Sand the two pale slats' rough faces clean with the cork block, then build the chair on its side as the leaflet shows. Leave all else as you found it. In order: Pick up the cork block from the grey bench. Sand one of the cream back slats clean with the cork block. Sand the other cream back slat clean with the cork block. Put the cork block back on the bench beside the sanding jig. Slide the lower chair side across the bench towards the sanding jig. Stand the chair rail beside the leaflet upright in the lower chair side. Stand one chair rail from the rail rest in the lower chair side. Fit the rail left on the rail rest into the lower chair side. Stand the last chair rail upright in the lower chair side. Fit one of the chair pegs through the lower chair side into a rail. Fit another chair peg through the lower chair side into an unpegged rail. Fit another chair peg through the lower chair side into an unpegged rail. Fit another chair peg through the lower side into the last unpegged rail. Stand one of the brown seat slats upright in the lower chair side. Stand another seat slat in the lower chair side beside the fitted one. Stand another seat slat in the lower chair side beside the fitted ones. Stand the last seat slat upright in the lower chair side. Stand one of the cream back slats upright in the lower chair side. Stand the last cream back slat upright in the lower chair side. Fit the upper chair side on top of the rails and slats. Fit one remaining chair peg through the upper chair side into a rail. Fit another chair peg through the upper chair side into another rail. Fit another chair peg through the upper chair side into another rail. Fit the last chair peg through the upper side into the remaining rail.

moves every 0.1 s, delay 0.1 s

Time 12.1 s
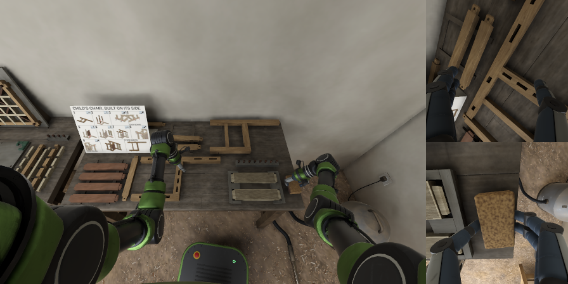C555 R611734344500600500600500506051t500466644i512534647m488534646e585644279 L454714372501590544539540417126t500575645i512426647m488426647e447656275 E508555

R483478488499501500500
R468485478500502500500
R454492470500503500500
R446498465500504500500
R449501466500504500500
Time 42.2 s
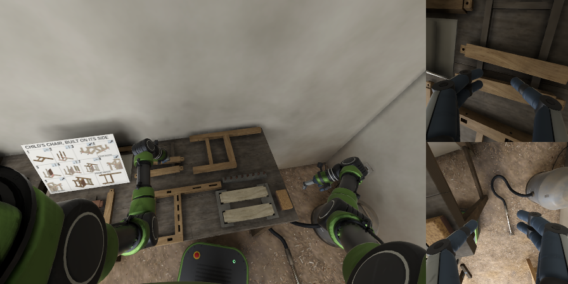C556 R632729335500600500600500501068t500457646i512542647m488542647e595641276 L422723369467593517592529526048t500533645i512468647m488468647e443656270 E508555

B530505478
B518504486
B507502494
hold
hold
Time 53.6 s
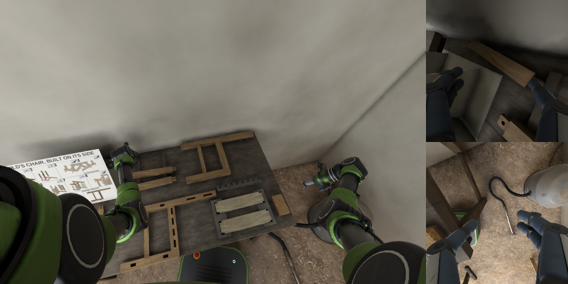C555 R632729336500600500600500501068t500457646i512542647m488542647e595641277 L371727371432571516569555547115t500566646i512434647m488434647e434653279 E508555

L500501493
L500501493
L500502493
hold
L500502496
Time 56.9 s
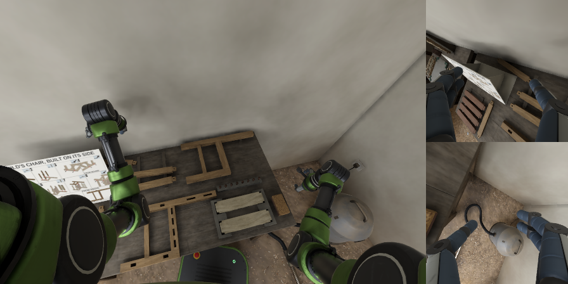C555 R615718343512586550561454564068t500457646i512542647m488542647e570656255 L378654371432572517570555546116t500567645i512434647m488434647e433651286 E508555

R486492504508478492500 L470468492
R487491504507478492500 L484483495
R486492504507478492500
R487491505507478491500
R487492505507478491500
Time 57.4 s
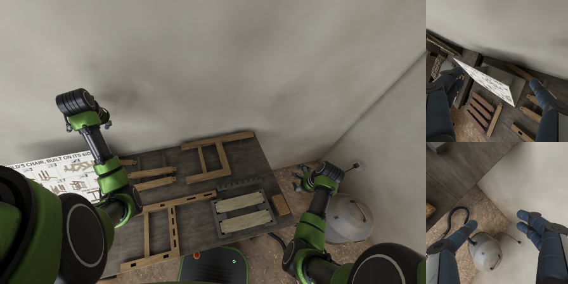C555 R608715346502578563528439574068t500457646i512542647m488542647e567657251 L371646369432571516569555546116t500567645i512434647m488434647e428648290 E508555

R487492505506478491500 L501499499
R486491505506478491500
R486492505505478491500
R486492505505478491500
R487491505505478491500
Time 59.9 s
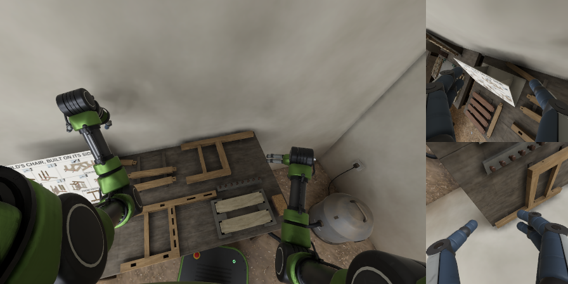C555 R578697360466584543406466493068t500457646i512542647m488542647e561658251 L371646369432571516569556546116t500567645i512434647m488434647e428648290 E508555

R485490506500481485500
R485490506500481485500
R485490506499481485500
R485490506499481485500
R484490506499481484500
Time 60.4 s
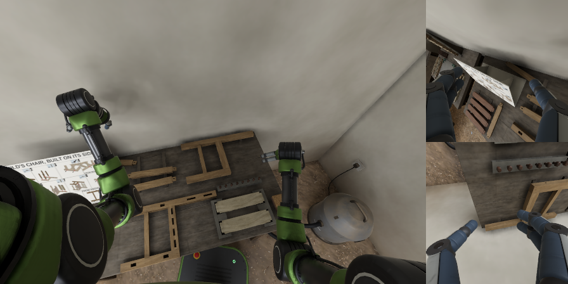C555 R571693363476591533408489463068t500457646i512542647m488542647e560657253 L371646369432571516569556546116t500567645i512434647m488434647e428648290 E508555

R485491506499483485500
R490493504500488489500
R495496501
hold
hold
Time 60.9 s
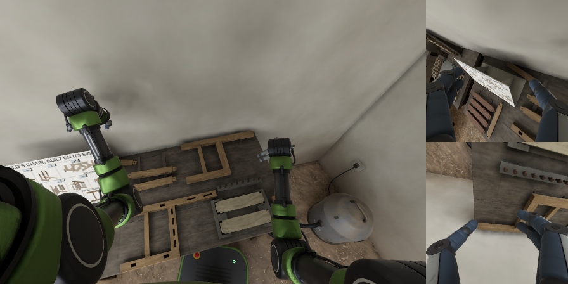C555 R567691364483594530413500451068t500457646i512542647m488542647e558657254 L371646369432571516569556546116t500567645i512434647m488434647e428648290 E508555

hold
R501500499
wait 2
R501500499
L501498498
hold
R501500499
L501499499
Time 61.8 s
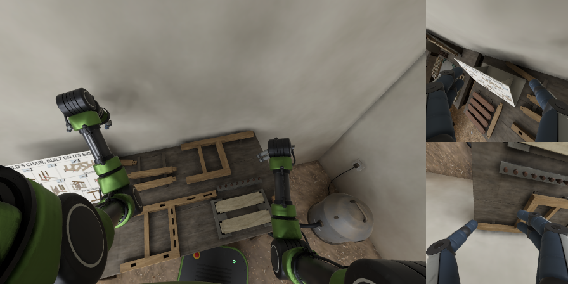C555 R568691364483594530413500451068t500457646i512542647m488542647e558657254 L371645369432571516569556546116t500567645i512434647m488434647e428648290 E508555

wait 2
B500500502
B500500508
B500501518
B500501528
B501502537
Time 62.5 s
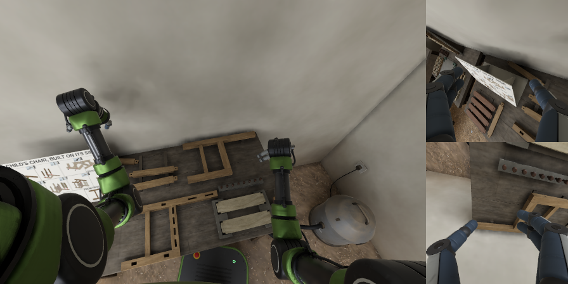C555 R567691364483594530413500451068t500457646i512542647m488542647e558657254 L371645369432571516569556546116t500567645i512434647m488434647e428648290 E508555

B501502546
B501502554
B500502561
B501503567
B501503573
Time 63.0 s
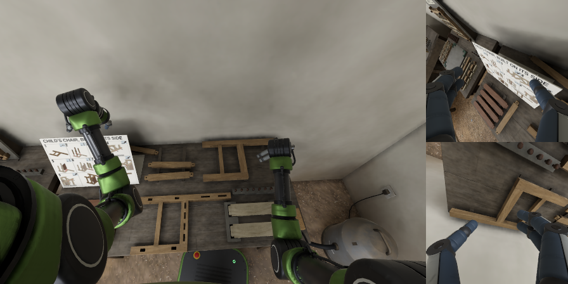C555 R568691364483594530413500451068t500457646i512542647m488542647e557657255 L371646369432571516569556546116t500567645i512434647m488434647e426648288 E508555

B501503577
B500503581
B501503583
B501503584
B501504584
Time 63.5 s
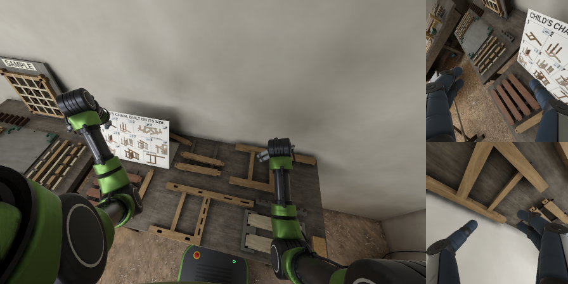C555 R568691364483594530413500451068t500457646i512542647m488542647e557657256 L371646369432571516569555546116t500567645i512434647m488434647e426648288 E508555

B501504583
B501503580
B501503576
B500503572
B500503566
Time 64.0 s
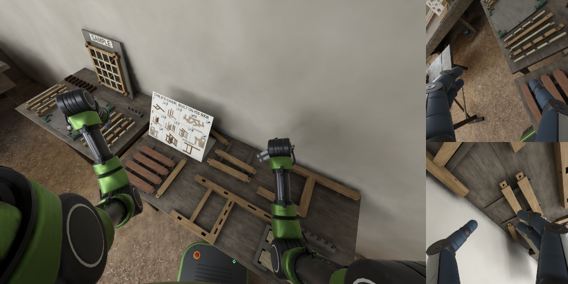C555 R568691364483594530413500451068t500457646i512542647m488542647e558657255 L371646369432571516569555546116t500567645i512434647m488434647e427648288 E508555

B501502560
B501502552
B500502544
B500501535
B501501526
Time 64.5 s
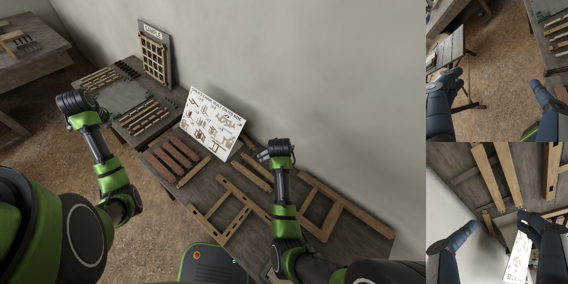C555 R568691364483594530413500451068t500457646i512542647m488542647e558657255 L371646369432571516569555546116t500567645i512434647m488434647e428648289 E508555

B501501517
hold
hold
hold
hold
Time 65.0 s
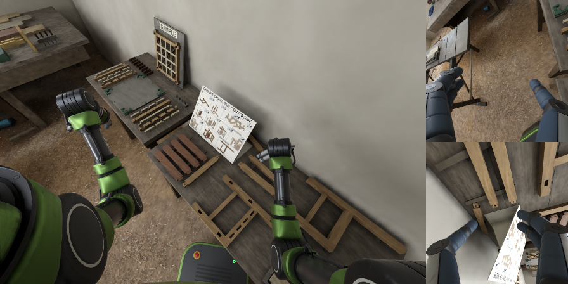C555 R568691364483594530413500451068t500457646i512542647m488542647e559657254 L371646369432571516569555546116t500567645i512434647m488434647e428648290 E508555

hold
hold
hold
R501501499 L501501499
R501506499e500506501 L501505499e500506501
R501513499e500514501 L501512499e500513501
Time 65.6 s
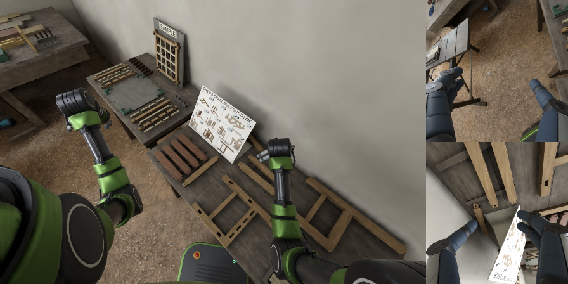C555 R568691364483594530413500451068t500457646i512542647m488542647e558657254 L371646369432571516569556546116t500567645i512434647m488434647e428648290 E508555

R500521499e500522501 L501521498e500521501
R500528499e500525501 L501528499e501526499
R500531499e500526500 L500531499e501528498
R501529499e500526500 L500529499e501527499
R501526499e500526501 L500526498e500526500
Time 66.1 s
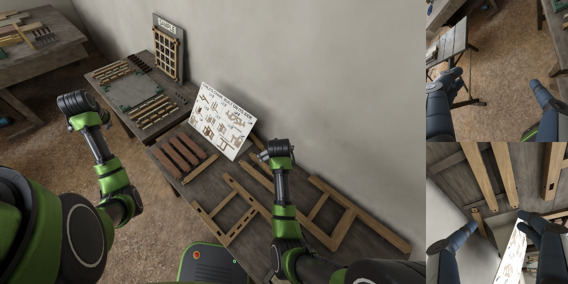C555 R568693364483594530413500451068t500457646i512542647m488542647e558658254 L371647369432571516569556546116t500567645i512434647m488434647e429650289 E508555

R501525499e500526501 L501524498e500526501
R501525499e500526501 L501524499e500526501
R501525499e500526501 L501525499e500526501
R500526499e500526501 L501526499e500526501
R500526499e500526501 L501526499e500526501
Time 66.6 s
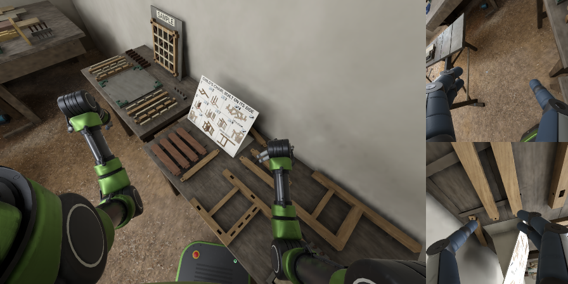C555 R568693364483594530413500451068t500457646i512542647m488542647e558658254 L371647369432571516569556546116t500567645i512434647m488434647e429650289 E508555

R500525499e500526501 L501524499e500526501
R501525499e500526501 L501524499e500526501
R501523499e500526501 L501522499e499525502
R501519499e500526502 L500519499e498524504
R500512499e500518502 L500511499e498517504
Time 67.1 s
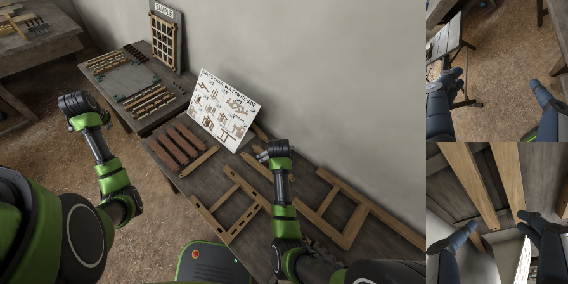C555 R568693364483594530413500451068t500457646i512542647m488542647e558658254 L371647369432571516569556546116t500567645i512434647m488434647e429649290 E508555

hold
R500501499
L501500498
hold
hold
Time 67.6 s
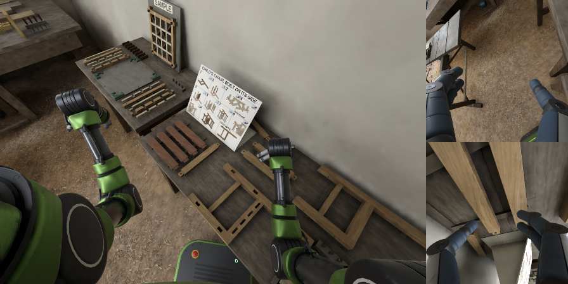C555 R568691364483594530413500451068t500457646i512542647m488542647e558657254 L371645369432571516569556546116t500567645i512434647m488434647e428648290 E508555

hold
R504501519t500505500i500495500m500495500
R506502540t500507500i500493500m500493500
R508502556t500509499i500494499m500494499
R509503561t500503500i500497500m500497500
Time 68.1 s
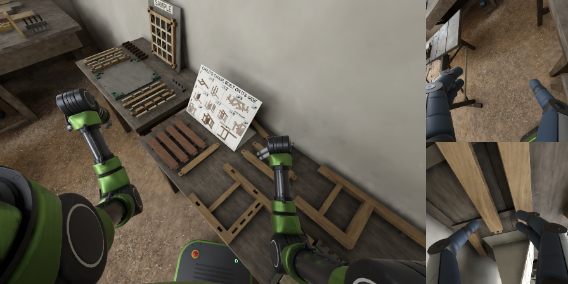C555 R569692372483594530413500451058t500462646i512538647m488538647e559655265 L371645369432571516569556546116t500567645i512434647m488434647e428648291 E508555

R509502561t500505500i500495500m500495500
R509502560i500495500m500495500
R509501560t500509499i500493499m500494499
R509501556t500520495i500485497m500485497
R507500540t500499500i500499500m500499500
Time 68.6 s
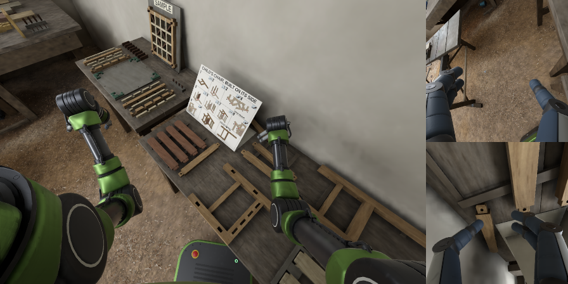C555 R572693398483594529413499451042t500471645i512530646m488531646e561643289 L371645369432571516569556546116t500567645i512434647m488434647e428648290 E508555

Rm500503501
hold
hold
Ri500502500
hold
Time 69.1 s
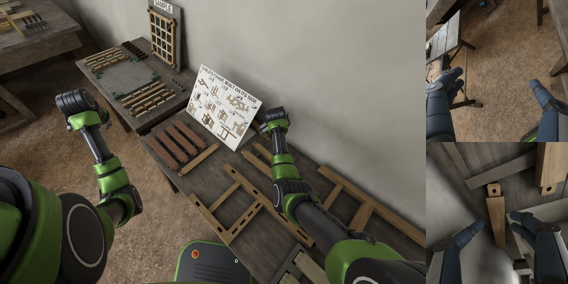C555 R573693406483594530413500451045t500468645i512530646m488531646e561639294 L371645369432571516569556546116t500567645i512434647m488434647e428648290 E508555

R500504501
R499511503500499500500
R498517505
R497520505
R497519505t500504500i500496500m500495500
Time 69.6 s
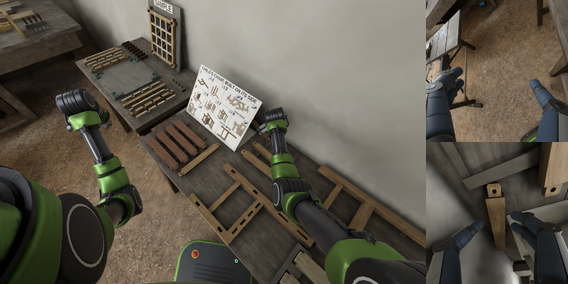C555 R572697407483594530413500450045t500468645i512531646m488531646e561637296 L371646369432571516569556546116t500567645i512434647m488434647e428648290 E508555

R497516504
R498512502t500504500i500496500m500495500
R499506501t500504500i500496500m500495500
Rt500504500i500496500m500495500
Rt500504500i500496500m500495500
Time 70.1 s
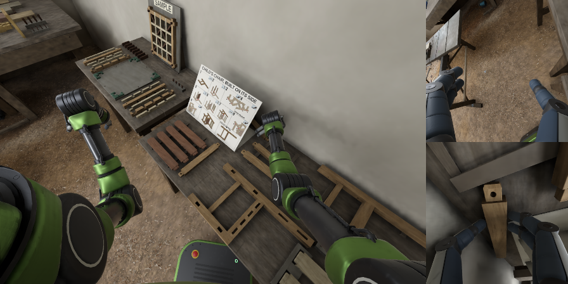C555 R571703409483594530413500450034t500474645i512526646m488524646e561635298 L371646369432571516569556546116t500567645i512434647m488434647e428648290 E508555

Rt500504500i500496500m500500501
Rt500499500i500496500m500501500
Rt500505498i500497499m500495498
Rt500517494i500488496m500484495
Rt500528488i500480493m500477492
Rt500530486i500477491m500476491
R501497499m500475490
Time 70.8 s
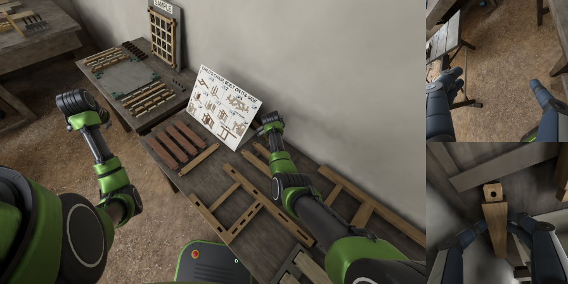C555 R571703409483594530413500450028t500478644i512522646m488522646e561635298 L371646369432571516569556546116t500567645i512434647m488434647e428648290 E508555

R501494499
R501488499
R501482499
R501481499
R501486499
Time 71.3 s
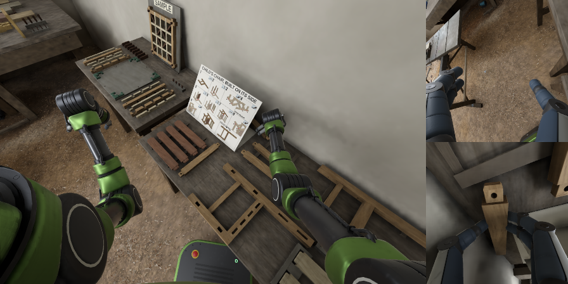C555 R571699409483594530413500450027t500478644i512522646m488522646e561636297 L371646369432571516569556546116t500567645i512434647m488434647e428648290 E508555

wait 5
R500498499
hold
R500498499
hold
hold
R500481492
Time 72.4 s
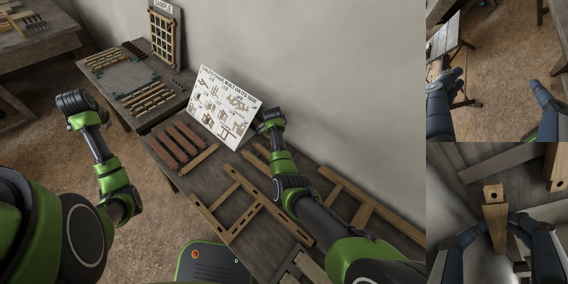C555 R571697409483594529413500450027t500478644i512522646m488522646e561636297 L371646369432571516569556546116t500567645i512434647m488434647e428648290 E508555

R499463485
R497449477
R496445473
R496444471
R497443471
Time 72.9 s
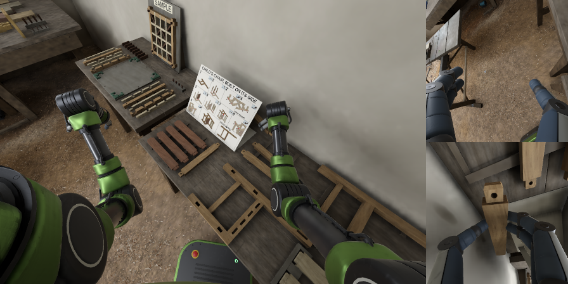C555 R570676400483594530413501451027t500478644i512522646m488522646e560642290 L371645369432571516569556546116t500567645i512434647m488434647e428648290 E508555

R497443472
R496447473
R497462480
hold
hold
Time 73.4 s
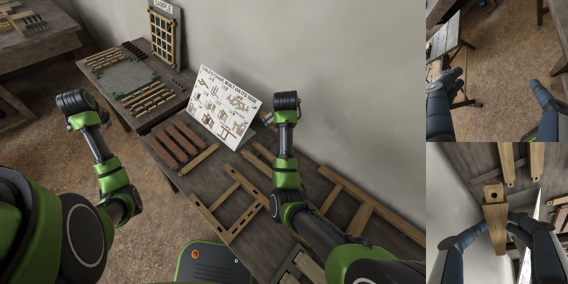C555 R569660392483594530413500451027t500478644i512522646m488522646e560643288 L371646369432571516569556546116t500567645i512434647m488434647e428648290 E508555

hold
R501499499
hold
Rt500527488i500476491 B497501498
B490505492
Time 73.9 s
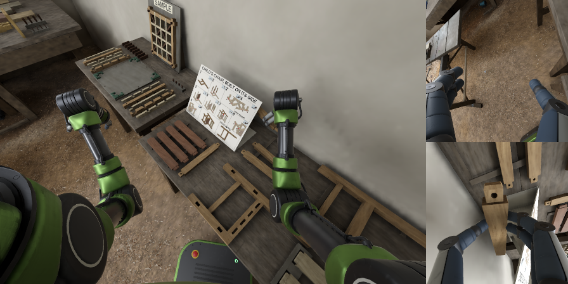C555 R569660392483594529413500450027t500478644i512522646m488522646e560643287 L371646368432571516569556546116t500567645i512434647m488434647e428648289 E508555

B479510483
B467516474
B457520466
B449525460
B444528456
